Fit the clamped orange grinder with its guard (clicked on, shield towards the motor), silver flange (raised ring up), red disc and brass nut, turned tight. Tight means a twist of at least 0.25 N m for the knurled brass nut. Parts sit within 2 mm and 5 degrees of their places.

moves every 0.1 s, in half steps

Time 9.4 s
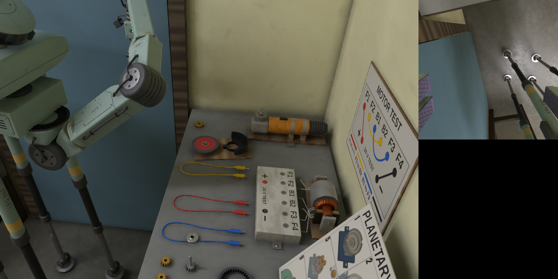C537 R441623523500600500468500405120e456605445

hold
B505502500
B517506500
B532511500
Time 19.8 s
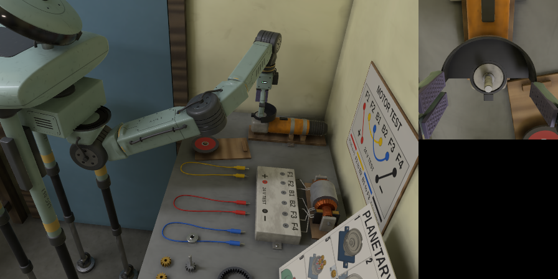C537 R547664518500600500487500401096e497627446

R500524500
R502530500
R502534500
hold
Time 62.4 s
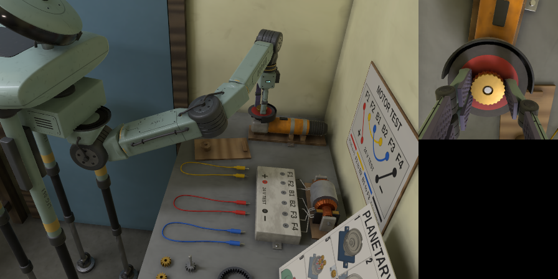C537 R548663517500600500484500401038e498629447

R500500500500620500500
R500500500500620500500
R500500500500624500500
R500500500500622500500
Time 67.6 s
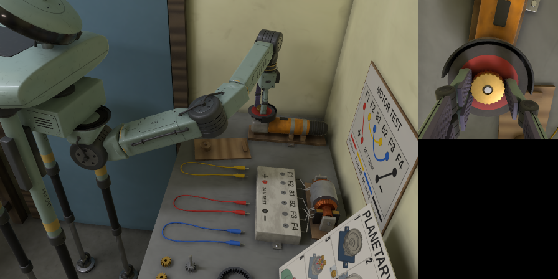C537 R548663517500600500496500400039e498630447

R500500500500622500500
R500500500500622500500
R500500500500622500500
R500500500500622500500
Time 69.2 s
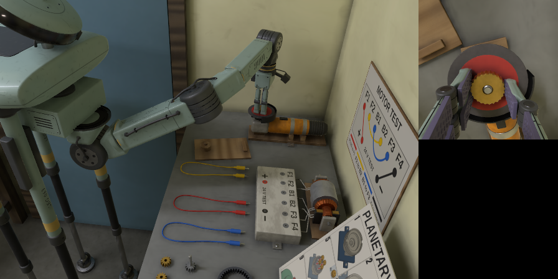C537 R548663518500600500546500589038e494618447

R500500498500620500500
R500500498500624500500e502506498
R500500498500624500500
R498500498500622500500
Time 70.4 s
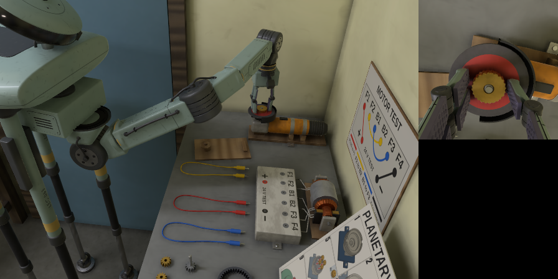C537 R548663517500600500598500522045e493617447

R502500500500378500500
R500500500500378500500
R500500500500380500500
R500500500500378500500
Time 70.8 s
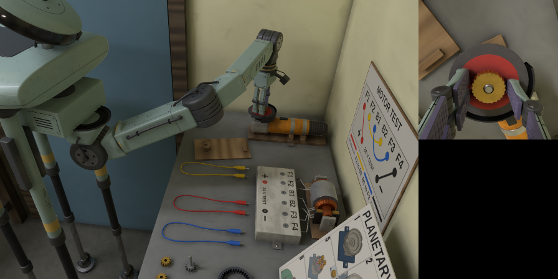C537 R548663517500600500544500590045e495621447

R500500500500378500500
R500500500500378500500
R500500500500378500500
R500500500500376500500
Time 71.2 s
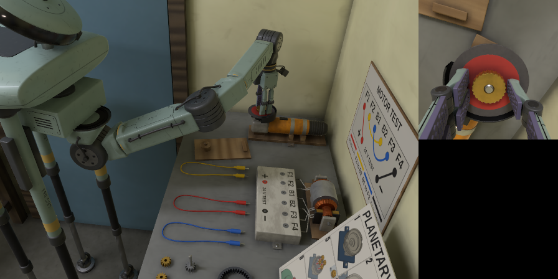C537 R548662517500600500458500591045e496624447

R500500502500378500500
R500500500500376500500
R500500500500378500500
R500500500500380500500
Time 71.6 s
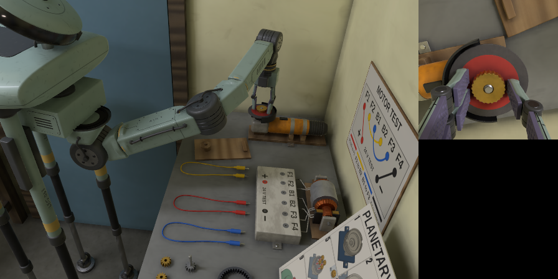C537 R548663517500600500403500523045e497627447

R500500500500378500500
R500500500500378500500
R500500500500376500500
R500500500500378500500
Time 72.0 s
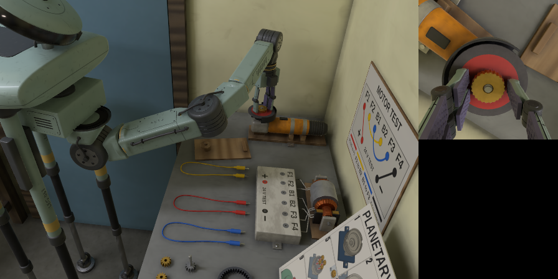C537 R548662517500600500421500438045e498629447

R500502500500378500500
R500500500500378500500
R500500500500378500500e498494500
R500500500500380500500
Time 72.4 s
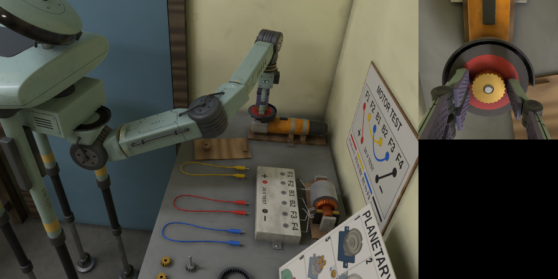C537 R548663517500600500498500400045e499630447

R500500500500394500483
R500500500500476500500
R500500500500568500500
R500500500500614500500
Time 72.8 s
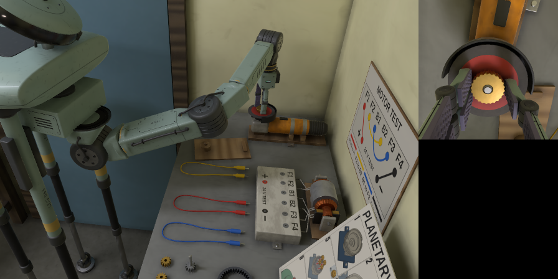C537 R548663517500600500497500400039e498630447

R500500500500622500500
R500500500500622500500
R500500500500622500500
R500500500498624500500
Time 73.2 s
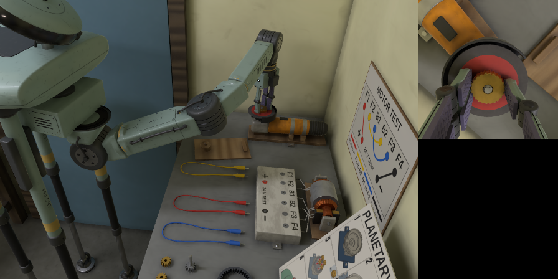C537 R548663517500600500420500440038e498627446

R500500500498622500500
R500500500500622500500
R500500500500622500500
R500500500500624500500
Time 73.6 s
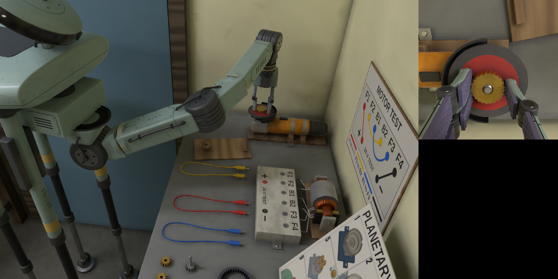C537 R548663517500600500403500526038e497625446

R500500500500624500500
R500500500500622500500
R500500500500622500500
R500500500500622500500
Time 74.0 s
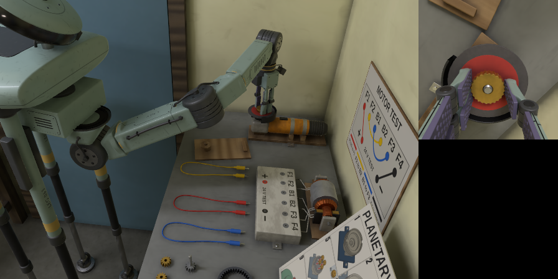C537 R548663517500600500460500592038e495621446

R500500500500622500500
R500500498500622500500
R500500498500622500500e498496500
R500500498500622500500
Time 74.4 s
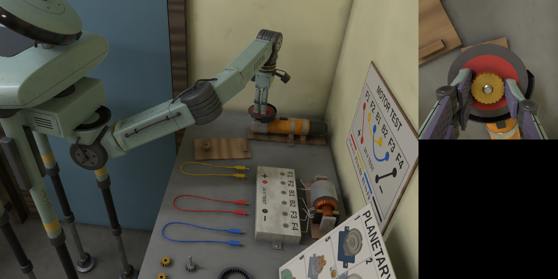C537 R548663518500600500547500589038e494619447

R500500498500622500500
R500500498500622500500e502504498
R500500498500624500500
R498500500500626500500
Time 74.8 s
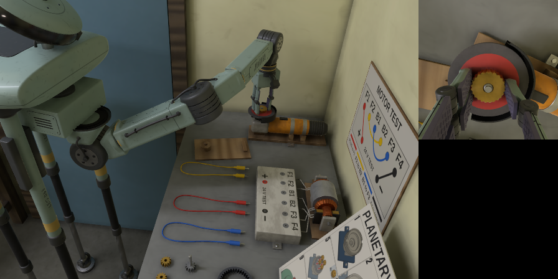C537 R548663517500600500598500520039e494619447

R500500502500614500500
R500500500500574500500
R500498500502532500500
hold
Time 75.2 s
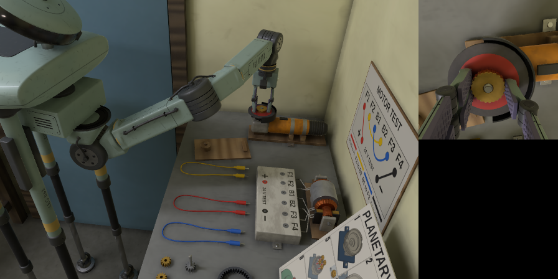C537 R548663517500600500597500476038e493616447

hold
R500498502500502500514
hold
hold
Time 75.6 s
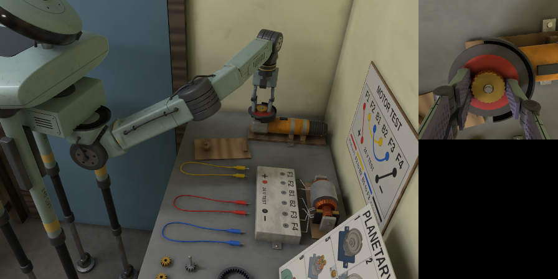C537 R548663517500600500597500476045e493616447

hold
hold
hold
R500498500
R500482500
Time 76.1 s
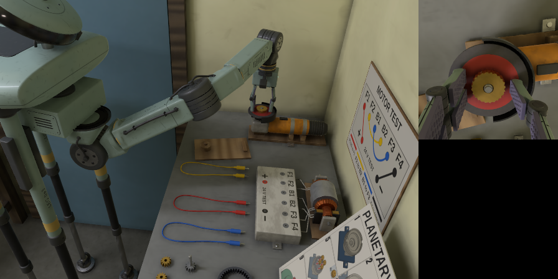C537 R548662517500600500597500476052e493616447

R496464500500498500500
R486446503500490500500
R474438503500480500500
R459438506500474500500
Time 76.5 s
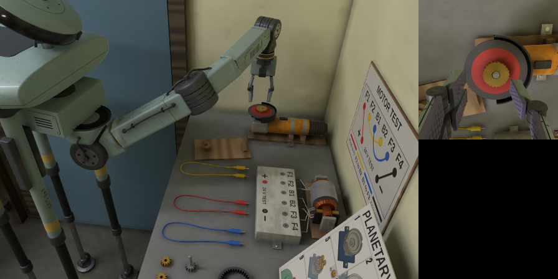C537 R544651518500600500599500485052e490612449

R451444505500472500500
R457460504500482500500
R468474503500492500500e495494491
R483488504
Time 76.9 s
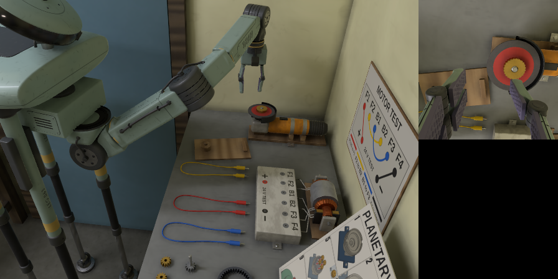C537 R536643519500600500600500496052e488608447

R496498502
hold
hold
hold
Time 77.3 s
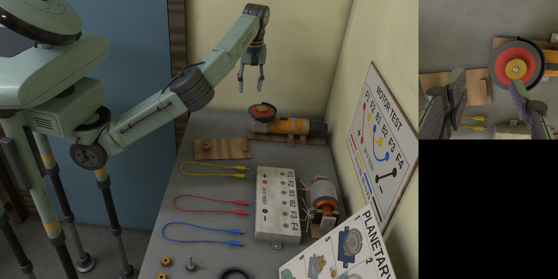C537 R535643519500600500600500496052e488608447

R500500500
hold
hold
hold
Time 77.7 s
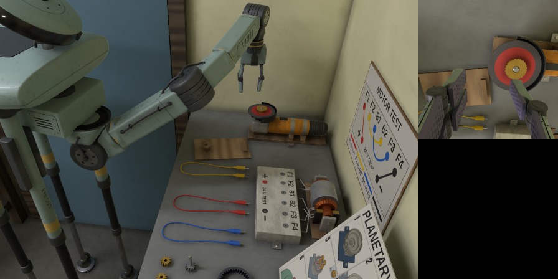C537 R535643519500600500600500496052e488608447

done
